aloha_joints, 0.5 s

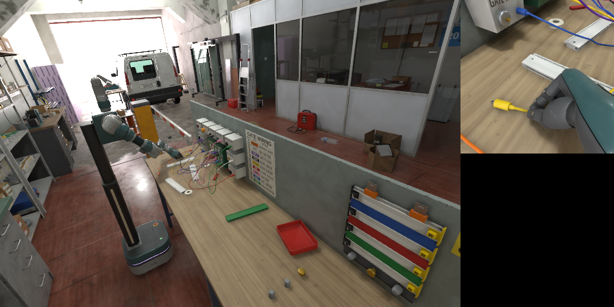R joints 39 1 -84 72 -6 -96 163, 526 83 874, 56 18 -81, 26 -96 -3, 0, tips 17 42 125, 17 51 126, 6 45 63, -10 43 56, -22 42 51. Torso joints 867. Base. Camera 80 -1814 1763, 40 80 -44, 86 -49 -11
[0.676, 0.011, -1.470, 1.249, -0.106, -1.681, 2.851, 0.00, 0.017, 0.042, 0.125, 0.017, 0.051, 0.126, 0.006, 0.045, 0.063, -0.010, 0.043, 0.056, -0.022, 0.042, 0.051, 0.867, 0.000, 0.000, 0.000]

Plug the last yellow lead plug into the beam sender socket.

[0.654, 0.009, -1.410, 1.269, -0.148, -1.697, 2.793, 0.10, 0.015, 0.028, 0.125, 0.015, 0.066, 0.125, 0.006, 0.043, 0.070, -0.010, 0.041, 0.062, -0.021, 0.040, 0.057, 0.867, 0.000, 0.000, 0.000]
